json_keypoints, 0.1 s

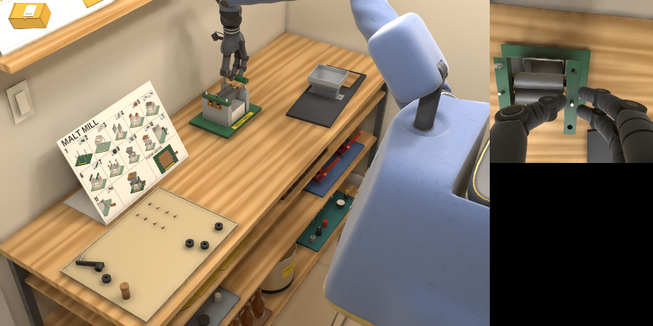R 904 -609 168, 0 -8 -100, -3 -100 8, 14, tips 0 -18 175, 15 19 177, -15 18 177. Base. Camera -147 1031 1297, 41 -67 -63, -85 -53 1
{"arm": {"points": [904.4, -599.6, 288.1, 904.9, -592.2, 167.2, 904.0, -625.9, 169.8], "thumb": [0.0, -17.9, 175.4], "index": [15.2, 18.5, 176.9], "middle": [-15.2, 18.3, 177.0]}, "base": [0.0, 0.0, 0.000]}

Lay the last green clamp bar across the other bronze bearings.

{"arm": {"points": [901.0, -608.3, 283.8, 903.1, -599.4, 163.8, 902.6, -619.4, 163.9], "thumb": [0.0, 3.5, 166.1], "index": [15.2, 0.8, 169.6], "middle": [-15.2, -0.7, 169.1]}}
